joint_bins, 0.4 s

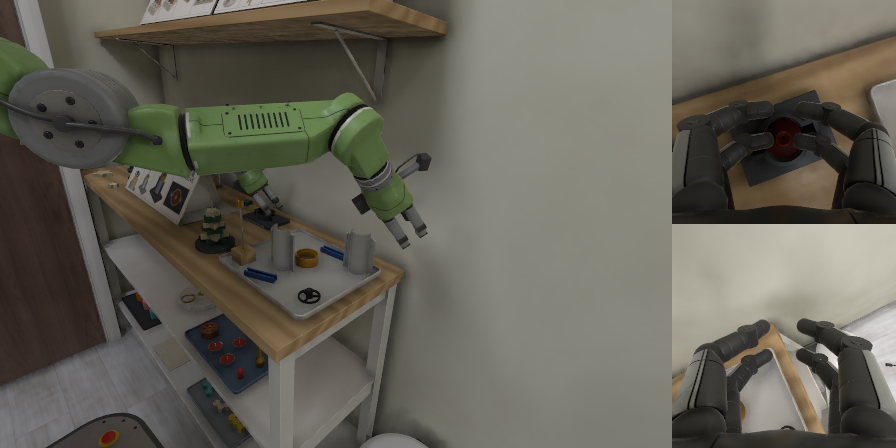R joints 35 -26 80 42 38 -68 104, 563 -455 153, 65 -12 -75, -48 -83 -27, 27, tips 18 -21 146, 18 21 147, -18 21 147, -18 -21 147. L joints -17 9 30 49 23 -67 99, 646 7 37, 48 -22 -85, -42 -91 0, 19, tips 18 18 130, 18 -17 131, -18 -18 130, -18 17 130. Torso joints 785. Base. Camera 19 -691 403, 74 54 -40, 61 -79 7

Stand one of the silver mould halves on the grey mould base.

128 128 128 128 128 128 128 54 128 128 128 128 128 128 128 128 128 128 128 128 128 119 146 139 135 104 138 39 128 128 128 128 128 128 128 128 129 128 126 128 128 128 128 128
